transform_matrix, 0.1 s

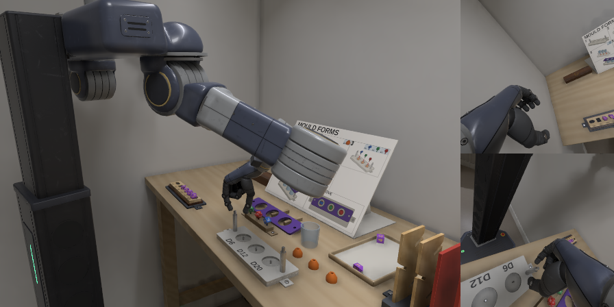R 287 -172 96, 0 0 -100, -35 94 1, 17, tips 15 25 124, 16 69 126, 7 44 74, -10 40 66, -22 39 60. L 383 379 451, 0 -2 -100, -100 3 0, 54, tips 15 -12 124, 21 -81 126, 4 -82 125, -13 -82 122, -28 -84 109. Base. Camera -291 -759 469, 66 70 -26, 73 -69 -1
right matrix: -0.936 -0.351 -0.003 0.287 -0.351 0.936 0.005 -0.172 0.001 0.005 -1.000 0.096; gripper: 0.017; thumb: 0.015 0.025 0.124; index: 0.016 0.069 0.126; middle: 0.007 0.044 0.074; ring: -0.010 0.040 0.066; little: -0.022 0.039 0.060
left matrix: -0.026 -1.000 0.001 0.383 -0.999 0.026 -0.022 0.379 0.022 -0.002 -1.000 0.451; gripper: 0.054; thumb: 0.015 -0.012 0.124; index: 0.021 -0.081 0.126; middle: 0.004 -0.082 0.125; ring: -0.013 -0.082 0.122; little: -0.028 -0.084 0.109
base: 0.000 0.000 0.000

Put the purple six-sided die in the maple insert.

right matrix: -0.982 -0.187 -0.002 0.307 -0.187 0.982 -0.002 -0.233 0.002 -0.002 -1.000 0.095; index: 0.015 0.069 0.126; ring: -0.010 0.041 0.065; little: -0.021 0.039 0.060
left matrix: -0.027 -1.000 0.001 0.383 -0.999 0.027 -0.021 0.379 0.021 -0.002 -1.000 0.452; gripper: 0.055
